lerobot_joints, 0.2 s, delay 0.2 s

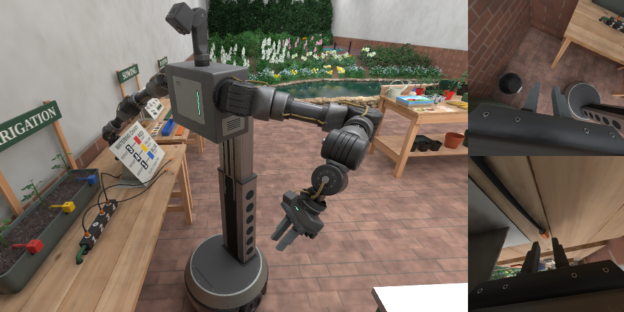R joints 33 61 -79 42 -61 -29 -153, 208 -790 39, -44 -51 -74, 76 -65 0, 24. L joints 104 124 -100 116 -66 14 57, 259 596 331, 51 -26 -82, -46 -89 0, 24. Torso joints 916. Base. Camera 624 860 831, -56 -67 -48, -75 66 -3
{"right_j1.pos": 32.9, "right_j2.pos": 60.6, "right_j3.pos": -78.5, "right_j4.pos": 42.4, "right_j5.pos": -61.5, "right_j6.pos": -28.7, "right_j7.pos": -153.2, "right_grip.pos": 22, "left_j1.pos": 103.9, "left_j2.pos": 124.0, "left_j3.pos": -99.6, "left_j4.pos": 115.8, "left_j5.pos": -66.2, "left_j6.pos": 13.7, "left_j7.pos": 57.1, "left_grip.pos": 22, "t1.pos": 915.9, "forward.pos": 0.0, "left.pos": 0.0, "turn_left.pos": 0.0}

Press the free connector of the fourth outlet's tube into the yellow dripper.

{"right_j1.pos": 32.2, "right_j2.pos": 56.4, "right_j3.pos": -79.9, "right_j4.pos": 35.3, "right_j5.pos": -57.7, "right_j6.pos": -27.5, "right_j7.pos": -156.7, "right_grip.pos": 22, "left_j1.pos": 103.9, "left_j2.pos": 124.0, "left_j3.pos": -99.6, "left_j4.pos": 115.8, "left_j5.pos": -66.2, "left_j6.pos": 13.7, "left_j7.pos": 57.1, "left_grip.pos": 22, "t1.pos": 915.9, "forward.pos": 0.3, "left.pos": 0.0, "turn_left.pos": 0.0}
